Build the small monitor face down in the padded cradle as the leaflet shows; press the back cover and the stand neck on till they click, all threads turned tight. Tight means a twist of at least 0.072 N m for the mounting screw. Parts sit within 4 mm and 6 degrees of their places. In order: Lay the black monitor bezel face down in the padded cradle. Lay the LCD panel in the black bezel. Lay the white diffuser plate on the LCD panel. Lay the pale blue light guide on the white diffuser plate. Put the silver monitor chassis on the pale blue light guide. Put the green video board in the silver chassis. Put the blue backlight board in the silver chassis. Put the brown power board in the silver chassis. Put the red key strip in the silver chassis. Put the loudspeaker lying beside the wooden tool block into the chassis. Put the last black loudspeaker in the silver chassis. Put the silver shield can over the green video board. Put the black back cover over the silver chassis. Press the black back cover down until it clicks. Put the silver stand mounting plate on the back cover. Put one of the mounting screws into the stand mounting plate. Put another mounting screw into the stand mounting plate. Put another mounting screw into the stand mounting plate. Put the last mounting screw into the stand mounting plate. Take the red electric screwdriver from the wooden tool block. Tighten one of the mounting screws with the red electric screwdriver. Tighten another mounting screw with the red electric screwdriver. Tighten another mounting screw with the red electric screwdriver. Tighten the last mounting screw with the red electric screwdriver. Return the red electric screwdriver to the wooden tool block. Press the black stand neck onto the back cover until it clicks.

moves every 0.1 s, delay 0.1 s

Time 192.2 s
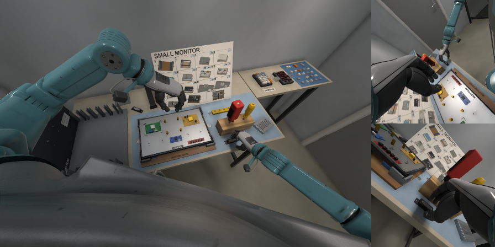C559 R567656316493597524472475593034t514522624i522572626m504571626e615590226 L491589318501600500401501483017t515469624i521437625m505437625e401568302 E516558

R500496496485500495500
R499497498490500497500e503490517
R499498499495500499500
hold
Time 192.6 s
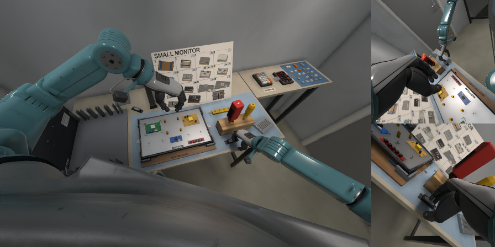C559 R567654314500600502471498596034t515522624i521572626m504571626e618584235 L491589318501600500401501483017t515469624i521437625m505437625e401568302 E516558

R500500500
hold
R500499501501500501500t500502500i500496500m500497500
R497497505509500503500t500505500i500494500m500495500
R493494509519500506500i500493500m500495500
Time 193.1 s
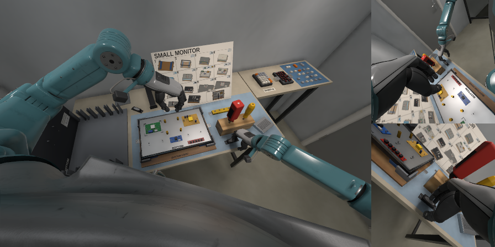C559 R567654314500600501471499596033t515522624i521571626m504571626e618583236 L491589318501600500401501483017t515469624i521437625m505437625e401568302 E516558

R490493512527500508500t500504500i500493500m500494500
R490494513529500508500t500504500i500493500m500494500
R495501509520500505500t500504500i500493499m500494499
R500508506509500502500t500504500i500493499m500494499
